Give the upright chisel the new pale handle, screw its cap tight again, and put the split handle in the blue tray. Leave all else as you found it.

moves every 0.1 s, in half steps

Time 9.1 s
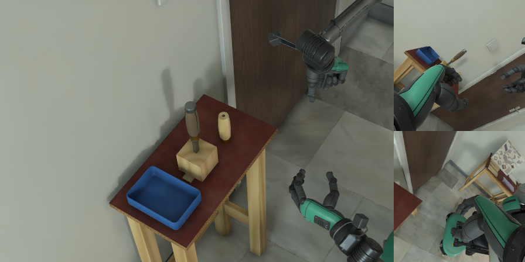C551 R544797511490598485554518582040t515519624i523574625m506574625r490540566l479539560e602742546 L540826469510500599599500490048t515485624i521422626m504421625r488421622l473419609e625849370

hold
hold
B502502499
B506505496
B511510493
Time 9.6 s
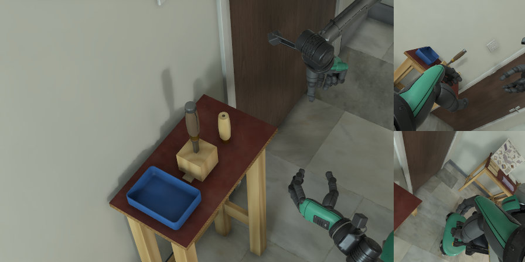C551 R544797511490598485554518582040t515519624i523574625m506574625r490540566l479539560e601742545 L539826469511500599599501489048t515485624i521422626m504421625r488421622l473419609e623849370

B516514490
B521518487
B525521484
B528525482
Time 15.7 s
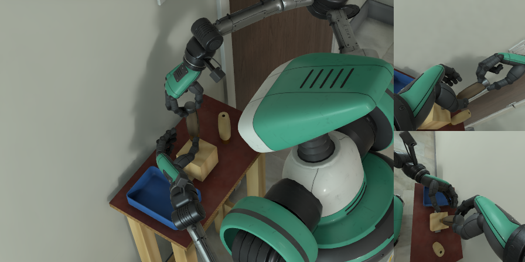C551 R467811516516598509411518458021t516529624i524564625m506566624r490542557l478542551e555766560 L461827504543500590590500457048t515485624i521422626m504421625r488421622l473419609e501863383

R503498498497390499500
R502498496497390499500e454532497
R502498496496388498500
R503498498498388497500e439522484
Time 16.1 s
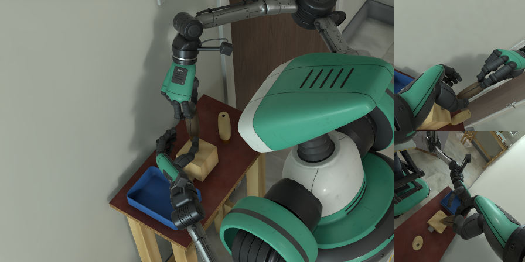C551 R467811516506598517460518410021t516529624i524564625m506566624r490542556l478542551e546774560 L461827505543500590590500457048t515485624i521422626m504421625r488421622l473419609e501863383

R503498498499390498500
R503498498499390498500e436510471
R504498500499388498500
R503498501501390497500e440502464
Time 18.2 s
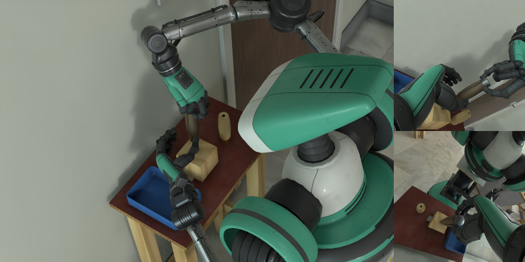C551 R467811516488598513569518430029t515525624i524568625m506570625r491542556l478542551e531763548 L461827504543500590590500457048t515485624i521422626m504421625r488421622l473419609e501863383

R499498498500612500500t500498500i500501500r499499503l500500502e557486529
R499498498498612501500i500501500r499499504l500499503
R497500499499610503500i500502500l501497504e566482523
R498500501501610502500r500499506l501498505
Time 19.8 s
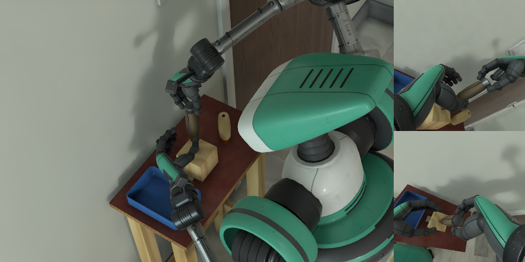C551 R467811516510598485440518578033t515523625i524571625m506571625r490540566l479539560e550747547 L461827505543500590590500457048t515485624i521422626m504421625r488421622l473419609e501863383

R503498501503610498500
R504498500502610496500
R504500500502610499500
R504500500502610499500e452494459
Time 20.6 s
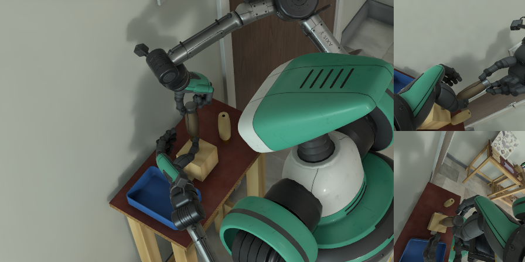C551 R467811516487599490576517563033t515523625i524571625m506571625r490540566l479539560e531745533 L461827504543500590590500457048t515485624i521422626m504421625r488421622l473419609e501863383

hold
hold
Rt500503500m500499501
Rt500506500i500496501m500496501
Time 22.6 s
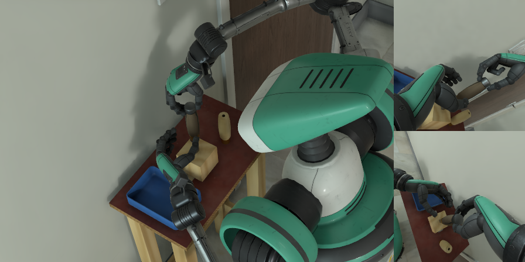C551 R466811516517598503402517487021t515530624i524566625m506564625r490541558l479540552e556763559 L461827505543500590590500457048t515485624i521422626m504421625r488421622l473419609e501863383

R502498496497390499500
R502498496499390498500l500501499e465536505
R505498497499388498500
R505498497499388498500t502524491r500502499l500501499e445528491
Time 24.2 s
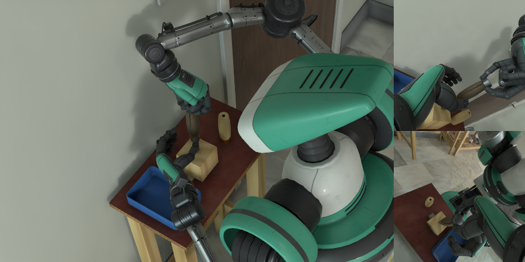C551 R467811516484599503596517477021t514530624i524566625m506564625r490543555l478541551e526765545 L461828504543500590590500457048t515485624i521422626m504421625r488421622l473419609e501863383

hold
Rt502513496i499492498m500494498e504494500
R501498502501502502500t500501500i500499500m500499500
Rt500499500i500501500m500501500e504484495
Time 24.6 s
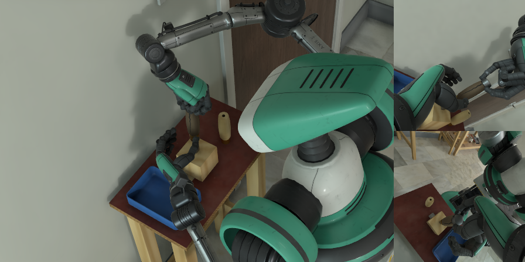C551 R467811516483599504596517476021t514529624i524566625m506565625r490543555l478541551e526765545 L461827504543500590590500457048t515485624i521422626m504421625r488421622l473419609e501863383

R500498500500510500500t500499500i500502500m500502500
R501498497500546500500t500499500i500503500m500503500e511488503
R501500497500586500500t500499500i500503500m500503500
R499498498501606502500t501495500i500503500m500504500r500499502l500499501
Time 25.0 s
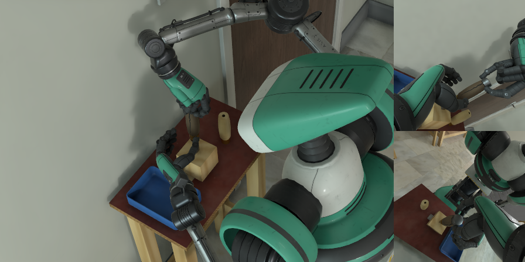C551 R467811516486598510582517446028t514526625i525569625m506568625r490543555l478541551e529762546 L461828504543500590590500457048t515485624i521422626m504421625r488421622l473419609e501863383

R500498500500612500500r500498506l501498505
R499498498500612500500t501497500i499501500r500498504l501499504e555490530
R498498497501612502500m500501500r500497504l501499506
R497498499499612503500r500499505e567478522
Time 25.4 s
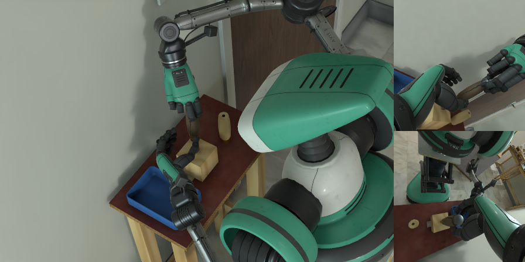C551 R467811516498598518516519403034t515522624i524571625m506571625r490541560l479540555e539761552 L461827505543500590590500457048t515485624i521422626m504421625r488421622l473419609e501863384

R498500501499612503500l500499504
R498500501499610503500l500500502e566472509
R498500501499610503500r500500502e560476506
R498498501501612502500
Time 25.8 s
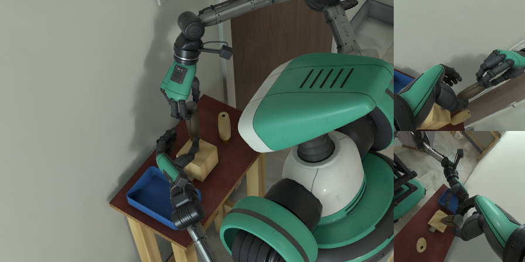C551 R467811516511598514439518423034t515522624i524571625m506571625r490540565l478539559e553755554 L461827505543500590590500457048t515485624i521422626m504421625r488421622l473419609e501863383

R498498501501612502500
R498500501501608502500e532452471
R499500503501606502500e517468478
R499498503501606502500e500486488
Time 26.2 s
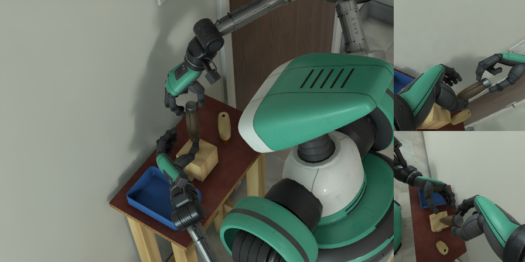C551 R467811516518598503404518481034t515522624i524571625m506571625r490540566l478539559e559747549 L461828504543500590590500457048t515485624i521422626m504421625r488421622l473419609e501863383

R499498503501606502500e481500495
R501500502503606501500e462510500
R501500502503608501500e450506491
R501498502503610501500e442500481
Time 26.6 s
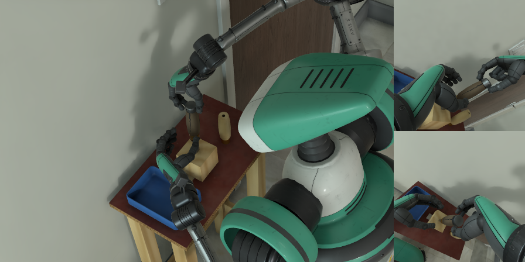C551 R467811516513598488425518564034t515522624i524571625m506571625r490540566l478539559e553747548 L461827505543500590590500457048t515485624i521422626m504421625r488421622l473419609e501863383

R503498501502610499500
R503500501502610499500
R504500500502612499500
R503498498502610499500e448484450
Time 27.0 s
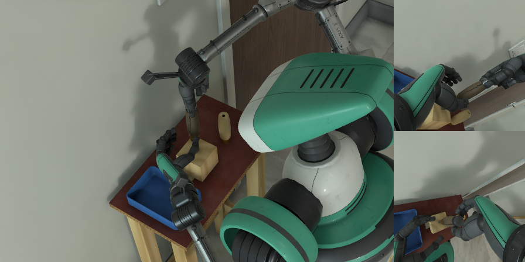C551 R467810516500598482496518598034t515522624i524571625m506571625r490540566l478539559e541745541 L461827504543500590590500457048t515485624i521422626m504421625r488421622l473419609e501863383

R503500498502610499500
R505500497502610499500
R503500498501606497500e462502469
R502498499501572497500
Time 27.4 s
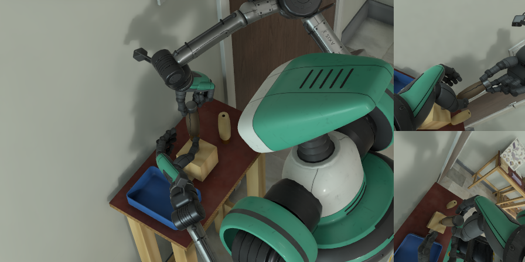C551 R467811516488598486562518576034t515522624i524571625m506571625r490540566l478539559e532744533 L461827504543500590590500457048t515485624i521422626m504421625r488421622l473419609e501863384

R501498497500530500500
hold
hold
Rt500502500i500498500m500499500
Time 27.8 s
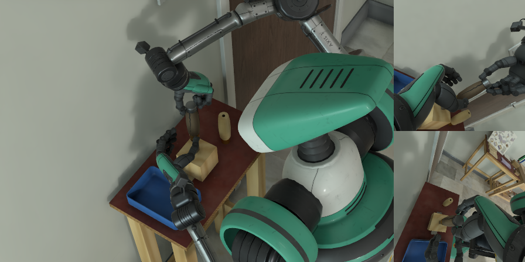C551 R467810516486598489578518560034t515522624i524571625m506571625r490540566l478539559e531744532 L461827505543500590590500457048t515485624i521422626m504421625r488421622l473419609e501863383

R500500500500498500500t500505500i500495500m500495500
Rt500505500i500495500
R500500500500490500500t500505500i500495500m500495500
R498500501500452500500t500502500i500495500m500495500
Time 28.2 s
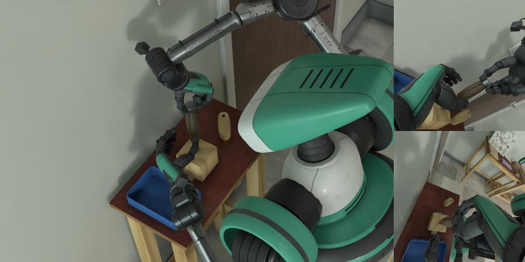C551 R467811516486598489577518561026t515526625i524567626m506567625r490540566l478539559e531744532 L461827504543500590590500457048t515485624i521422626m504421625r488421622l473419609e501863383

R499500503500412500500t500506498i500497499m500498499
R499498503499394498500t501516496i499494498m500495498r500501498l501500498e538496528
R498498501500392500500t501525492i499491497m499491496r500500497
R497498499500392500500t501525491m499489495l501500497
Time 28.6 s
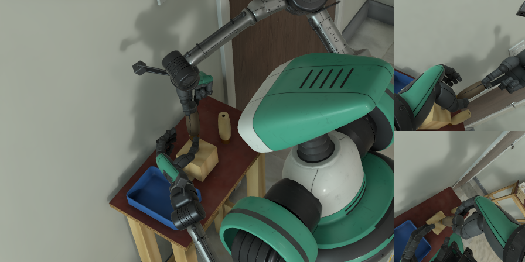C551 R467811516498598483515518597021t516529624i524564625m506566625r490541564l479539558e538744538 L461827504543500590590500457048t515485624i521422626m504421625r488421622l473419609e501863383

R497498499500390500500t500525491i498488497m499487495r500500497e551514546
R498498501498390501500r500500497l501500498
R499498498498390501500i498488496l500500498
R499498498498390501500r500500497l500500498e548540548
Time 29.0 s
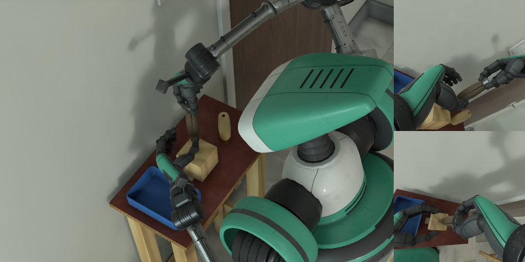C551 R467811516511598486439517577020t517529624i523564625m505565625r490540561l479539555e549750549 L461827504543500590590500457048t515485624i521422626m504421625r488421622l473419609e501863383

R499498498497390499500
R501498497497390499500t499524491r500501497l500501498
R501498497498390501500e523552535
R501498497498390501500
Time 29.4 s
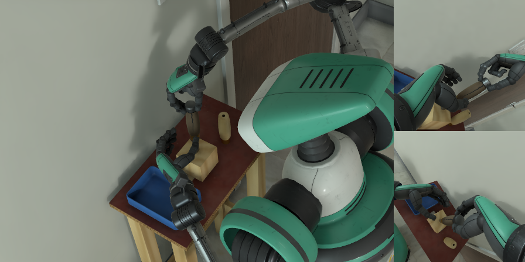C551 R467811516518598500402518507020t516529624i524563625m505565625r490541558l479540553e556760557 L461827505543500590590500457048t515485624i521422626m504421625r488421622l473419609e501863383

R501498497497390499500r500501498l500501498
R501498497496390498500e478544513
R501498497496390498500
R503498498497390499500t499524491i499489497r499502499l500501500e455534499
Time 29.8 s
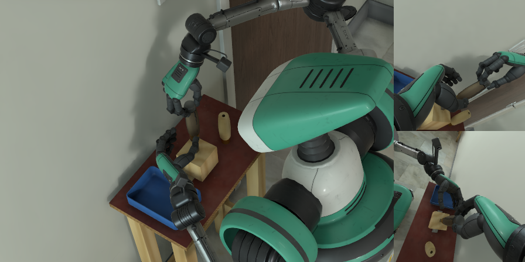C551 R467811516513598513428518433020t516529624i524563625m505565625r490542556l478541551e552769560 L461827505543500590590500457048t515485624i521422626m504421625r488421622l473419609e501863383

R503498498497388499500
R503498498498388497500e436522483
R503498498498390497500
R503496498499390498500e436508471
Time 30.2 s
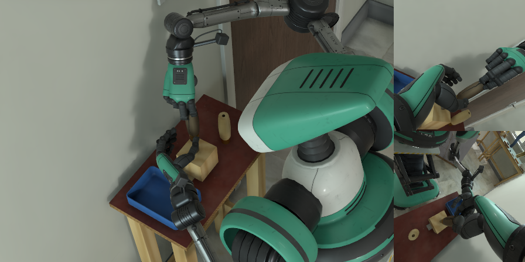C551 R467811516499598518500518402020t516529624i524563625m505565625r490543556l478542551e540775558 L461827505543500590590500457048t515485624i521422626m504421625r488421622l473419609e501863383

R503496498499388498500
R503498501501388497500e440502464
R503498501501390497500e453476461
R503496501501390497500e467446457
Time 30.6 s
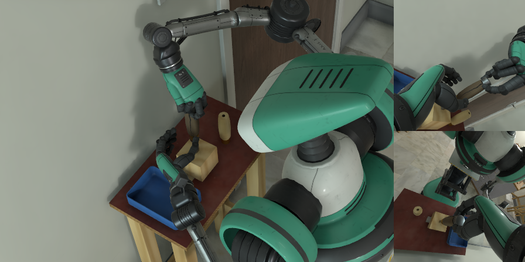C551 R467811516486598511573518434020t515529624i524563625m505566625r490543556l478542551e528774551 L461828505543500590590500457048t515485624i521422626m504421625r488421622l473419609e501863384

R503496501501398497500e480434456
R503496501502436499500e492454472
R502496499502476499500
hold
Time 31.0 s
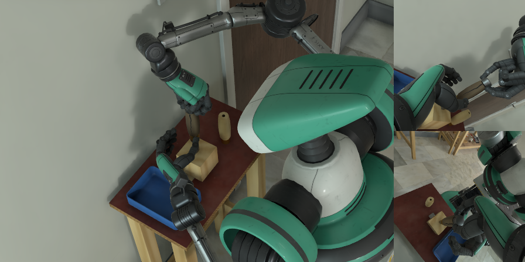C551 R467810516483599504596517476020t515529624i524563625m505566625r490543556l478542551e526765545 L461828504543500590590500457048t515485624i521422626m504421625r488421622l473419609e501864384

Rt498521493i498491497m501488495
Rt499516495i498493498m500491497
R502498499t500506499i499498499m500497499e504494500
R502498499500502500500t501500500i500501500m499500500e501486495
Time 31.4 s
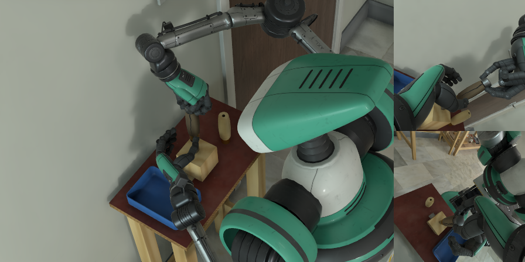C551 R467810516483599504596517476021t514529624i524563625m506566625r490543556l478542551e526765545 L461827505543500590590500457048t515485624i521422626m504421625r488421622l473419609e501864384

Rt501499500i501501500m500501500e506482494
R500498500501510502500t501499500i501502500m500502500
R500498500501546502500t500498500i500503500m500502500e511494507
R501500497500586500500t500495500i500506500m500505500r500499501l500499501
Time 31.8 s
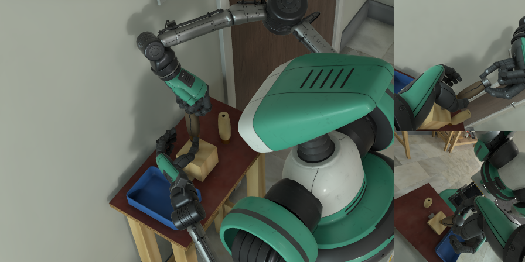C551 R467810516484598507591518462026t515526625i525566625m506569626r490543556l478542551e527762545 L461827504543500590590500457048t515485624i521422626m504421625r488421622l473419609e501863383

R499500498500606500500i499505500r500499502l500500503
R499500498500610500500t500497500m501502500r500498506l500499504e545500531
R499500498500612500500r500499504l501498506e555490530
R499498498501612502500r501497504e561484526
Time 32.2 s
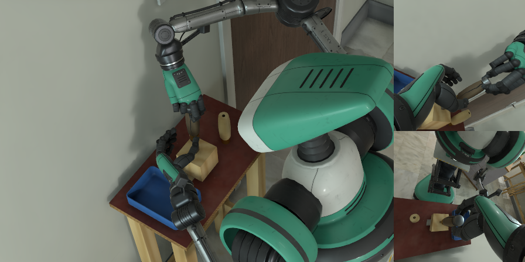C551 R467810516494598517535518408034t515522625i524571625m506572626r490541561l478541555e536762551 L461828505543500590590500457048t515485624i521422626m504421625r488421622l473419609e501863383

R497498499501610502500r500499505l501500502e565480522
R498498501499610503500l500500502e569470514
R498500501499612503500
R498500501501612502500e561480508
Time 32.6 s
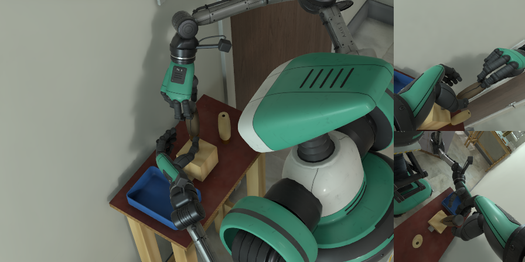C551 R467810516508598516456518412034t515522625i524571625m506572626r490540565l478540559e550756553 L461827505543500590590500457048t515485624i521422626m504421625r488421622l473419609e501863383

R498500501501610502500r500500501l501499501
R498498504501610502500
R499498503501608502500
R501500502501606502500e517462474
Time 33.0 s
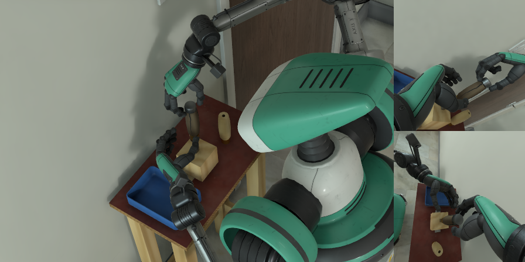C551 R467810516518598505406518472034t515522625i524571625m506572626r490540566l479539560e559748550 L461827505543500590590500457048t515485624i521422626m504421625r488421622l473419609e501863384

R499500503503604501500e498486489
R500500504503604501500e480502498
R499500503503608501500e462510500
R501500502503610501500e449510493
